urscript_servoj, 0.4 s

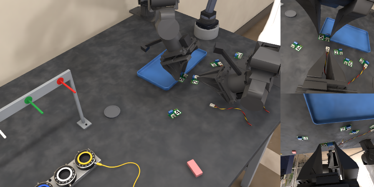R joints 53 52 42 65 64 -48, 342 156 74, -17 52 -84, -96 -29 1, 39. L joints -21 2 139 46 36 82, 310 219 78, 22 -79 -58, -96 -28 1, 9. Camera 871 606 652, -45 -56 -69, -74 67 -5
servoj([0.9298, 0.9061, 0.7365, 1.1380, 1.1098, -0.8410]) # right
rq_move(123) # right
servoj([-0.3598, 0.0364, 2.4347, 0.7977, 0.6247, 1.4323]) # left
rq_move(225) # left

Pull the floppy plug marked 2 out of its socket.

servoj([0.9061, 0.8354, 0.8444, 1.1204, 1.0979, -0.8786]) # right
rq_move(157) # right
servoj([-0.3599, -0.0283, 2.3839, 0.9304, 0.6926, 1.3876]) # left
rq_move(255) # left
